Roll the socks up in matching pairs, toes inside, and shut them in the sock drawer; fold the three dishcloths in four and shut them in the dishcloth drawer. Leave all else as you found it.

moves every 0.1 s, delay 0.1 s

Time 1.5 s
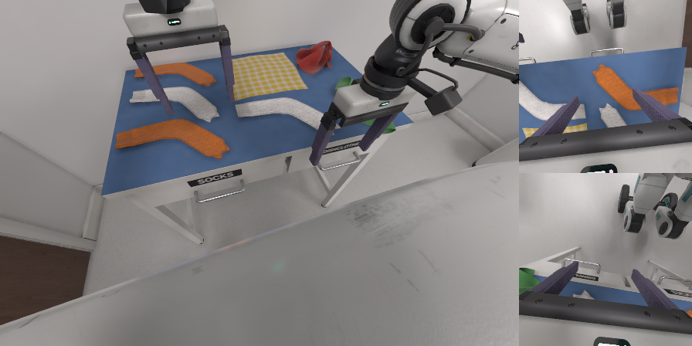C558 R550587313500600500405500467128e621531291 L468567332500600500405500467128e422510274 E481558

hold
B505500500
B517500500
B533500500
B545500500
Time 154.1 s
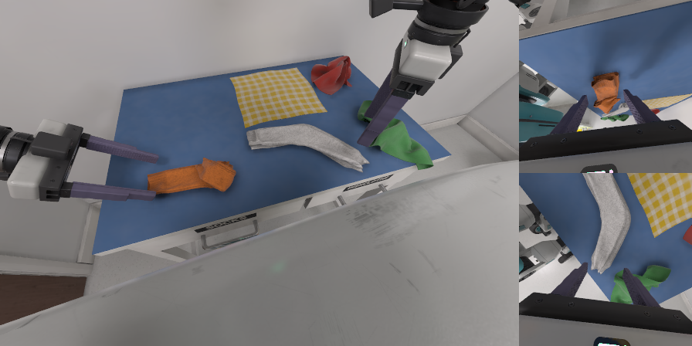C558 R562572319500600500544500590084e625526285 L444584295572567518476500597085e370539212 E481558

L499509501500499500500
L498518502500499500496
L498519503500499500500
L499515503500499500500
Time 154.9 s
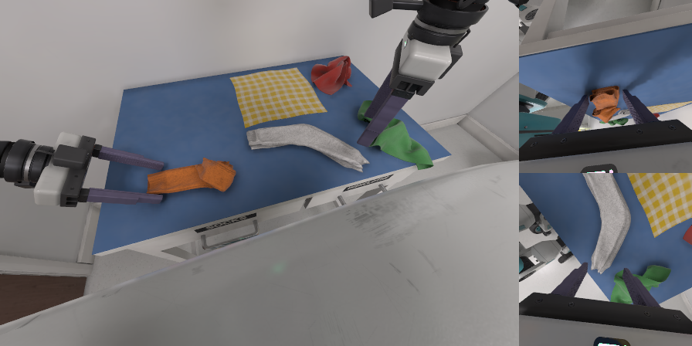C558 R562572319500600500544500590084e625526285 L444592296572566519475500597081e370542212 E481558

hold
L500500500500500500497
hold
L500500500500500500497
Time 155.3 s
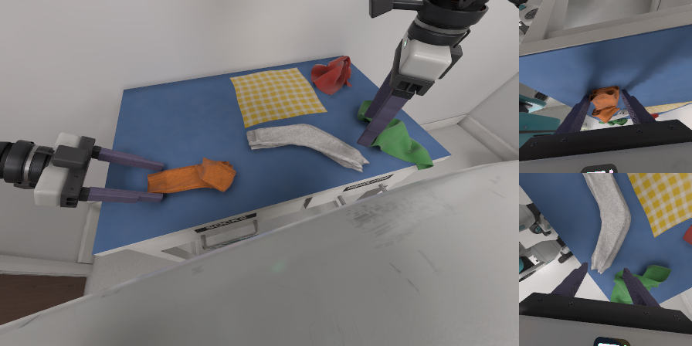C558 R562572319500600500544500590084e625526285 L444592296572567519474500597075e370541212 E481558

hold
L500500500500500500497
hold
L500500500500500500497
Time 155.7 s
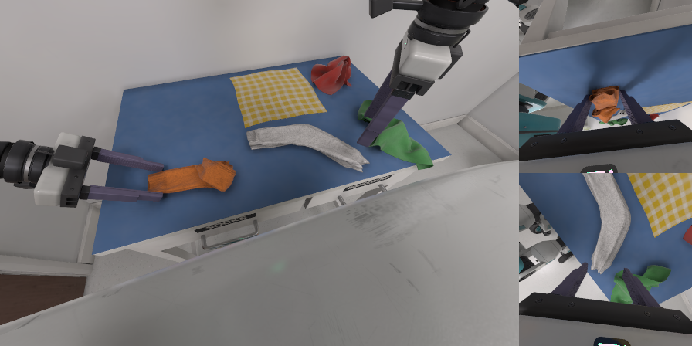C558 R562572319500600500544500590084e625526285 L444592296572567519474500597069e370541212 E481558

hold
L500500500500500500497
hold
L500500500500500500497
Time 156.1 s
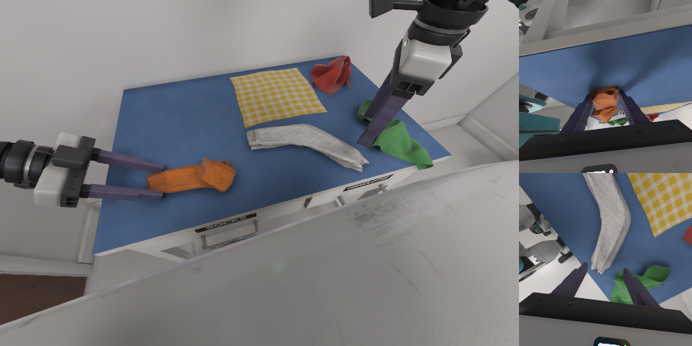C558 R562572319500600500544500590084e625526285 L444592296572567519474500597063e370541212 E481558

hold
L500500500500500500497
hold
L500500500500500500497
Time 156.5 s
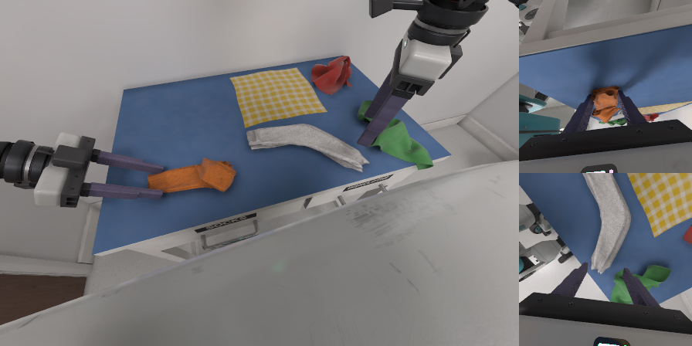C558 R562572319500600500544500590084e625526285 L444592296572566519474500597057e370541212 E481558

hold
L500500500500500500497
hold
L500500500500500500497
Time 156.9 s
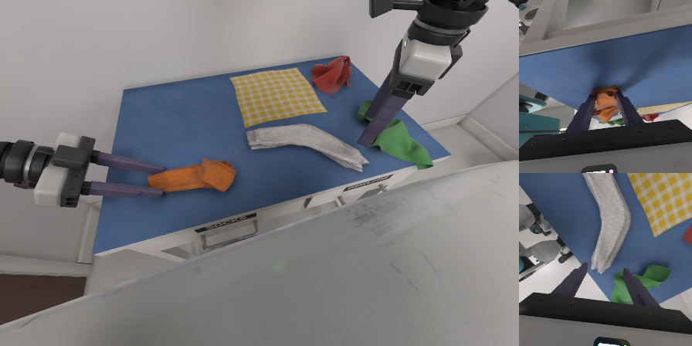C558 R562572319500600500544500590084e625526285 L444592296572566519474500597051e370541212 E481558

hold
L500500500500500500497
hold
L500500500500500500497
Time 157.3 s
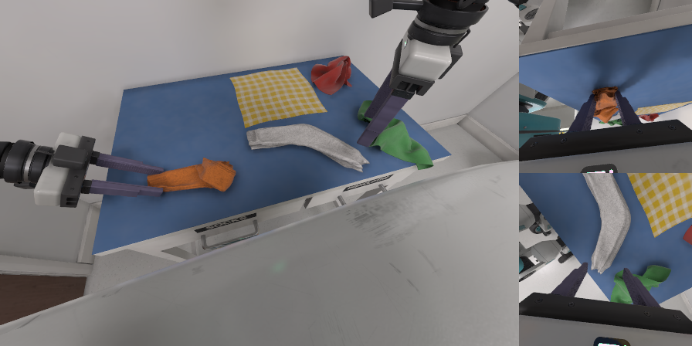C558 R562572319500600500544500590084e625526285 L444592296572566519474500597045e370541212 E481558

hold
L500500500500500500497
hold
L500500500500500500497
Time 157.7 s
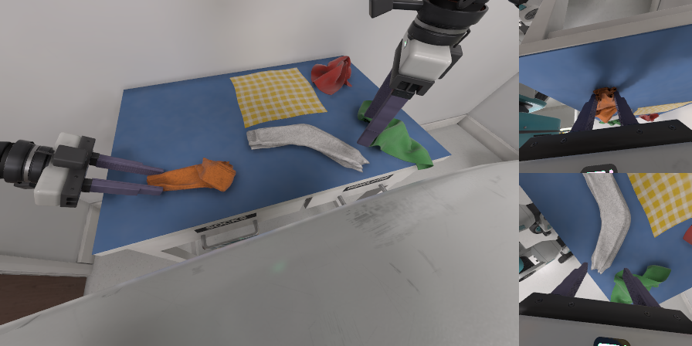C558 R562572319500600500544500590084e625526285 L444592296572566519474500597040e370541212 E481558

hold
L500500500500500500497
hold
L500500500500500500497
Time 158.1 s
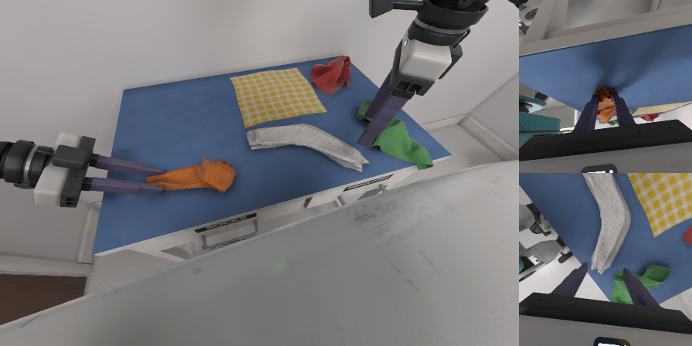C558 R562572319500600500544500590084e625526285 L444592296572566519474500597034e370541212 E481558

hold
L500500500500500500497
hold
L500500500500500500497
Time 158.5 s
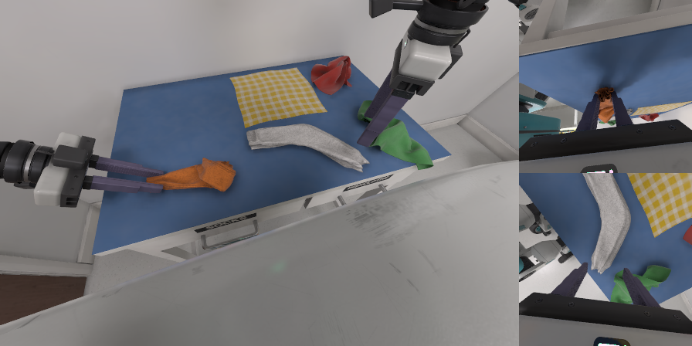C558 R562572319500600500544500590084e625526285 L444592296572566519474500597028e370542212 E481558

hold
L500500500500500500497
hold
L500500500500500500497
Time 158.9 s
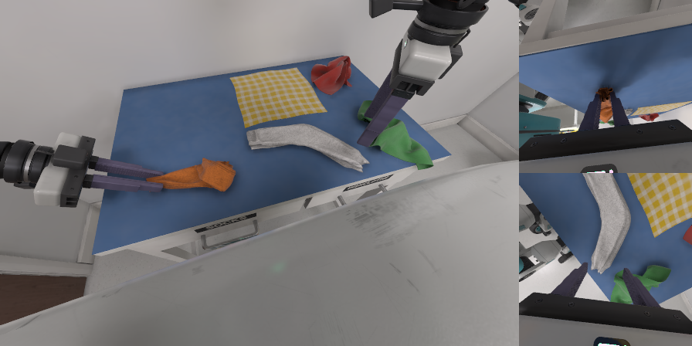C558 R562572319500600500544500590084e625526285 L444592296572566519474500597022e370541212 E481558

hold
L500501500500500500497
hold
L500500500500500501497
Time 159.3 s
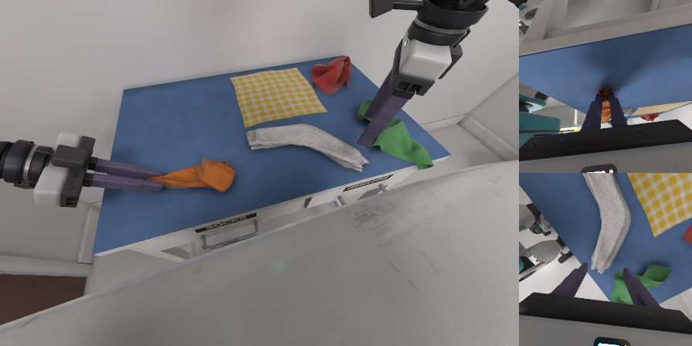C558 R562572319500600500544500590084e625526285 L444592296572566519474500597016e370542212 E481558

hold
L500500500500500500497
hold
L500501500500500500497
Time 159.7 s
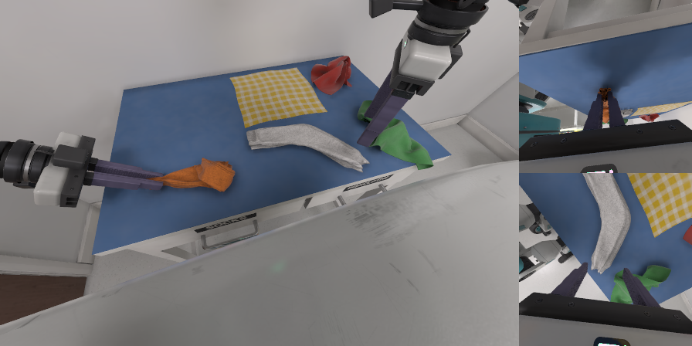C558 R562572319500600500544500590084e625526285 L444592296572567519474500597012e370541212 E481558

hold
hold
hold
L503490501500499500497
L506479503500498500507
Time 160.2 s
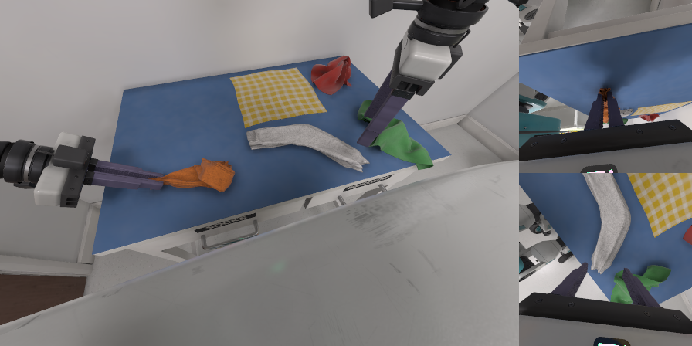C558 R562572319500600500544500590084e625526285 L444592296572567520474500597010e370541212 E481558

L508472504500498501507
L510469503499498501500
L511466504499497500500e500486507
L511466505500496500500e500485506
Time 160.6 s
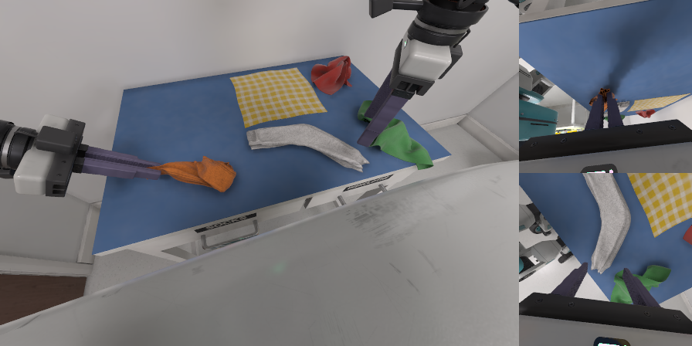C558 R562572319500600500544500590084e625526285 L447581297570568521471500596009e370538214 E481558

L511467505500495500500e501489506
L511468505500493500500
L512469506500492500500
L512468508500491501500
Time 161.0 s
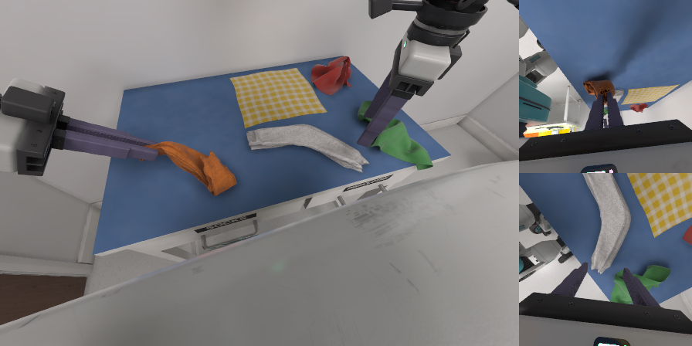C558 R562572319500600500544500590084e625526285 L452566299568568527463500593009e370533216 E481558

L512467508500489501500
L511467508500487500500
L510468508499487500500
L509469509499487500500e506479512
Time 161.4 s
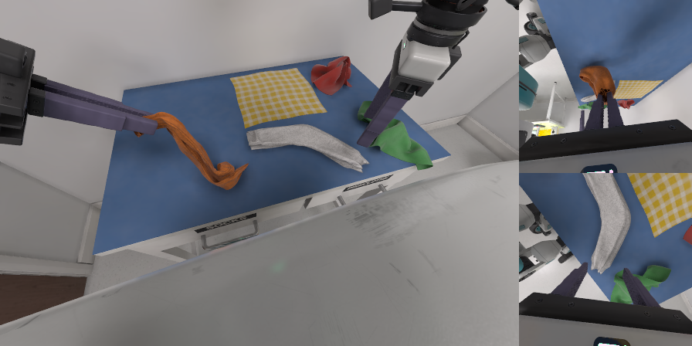C558 R562572319500600500544500590084e625526285 L457552303562569538448500585009e371527221 E481558

L506470508500487501500e506476508
L504472507500486501500
L503472506500486500500
L501472506500486500500
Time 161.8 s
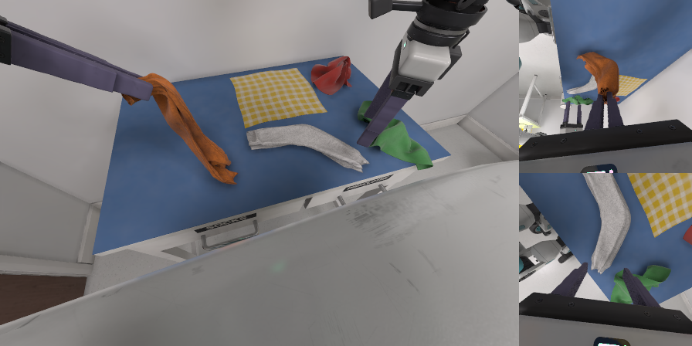C558 R562572319500600500544500590084e625526285 L460538306552570549432500573009e374517225 E481558

L500472507500485500500
L500472508500483500500
L500472508500482500500
L499472508500482500500
